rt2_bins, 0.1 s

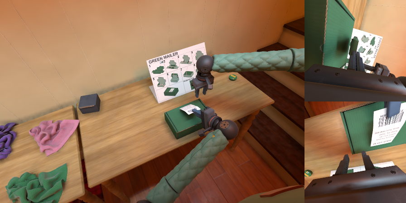R 702 -287 934, 0 0 -100, 1 100 0, 39. L 613 -190 927, 93 16 -34, 34 0 94, 0. Base. Camera 165 170 1659, 64 -19 -75, -40 -91 -11

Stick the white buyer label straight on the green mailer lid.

0 128 128 128 128 128 128 165 126 128 123 128 128 128 255 128 128 128
